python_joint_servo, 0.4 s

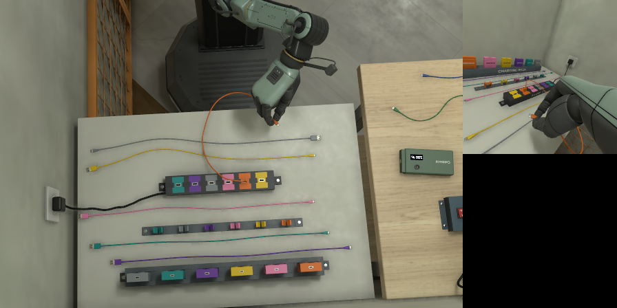R joints -42 -10 141 -55 -107 78, 438 79 940, 42 2 -91, 49 -85 21, 0, tips 19 47 148, 22 66 150, 8 54 76, -14 52 68. Torso joints 613. Base. Camera 797 -62 2269, -20 2 -98, 6 100 0
arm.servo_j([-0.730, -0.169, 2.459, -0.962, -1.863, 1.360])
arm.gripper.move(0.000)
arm.move_thumb(0.019, 0.047, 0.148)
arm.move_index(0.022, 0.066, 0.150)
arm.move_middle(0.008, 0.054, 0.076)
arm.move_ring(-0.014, 0.052, 0.068)
torso.move(0.613)
base.move(0.000, 0.000, 0.000)

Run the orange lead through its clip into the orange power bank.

arm.servo_j([-0.605, -0.041, 2.310, -0.962, -1.822, 1.763])
arm.move_thumb(0.021, 0.062, 0.142)
arm.move_index(0.025, 0.051, 0.144)
arm.move_ring(-0.014, 0.051, 0.067)
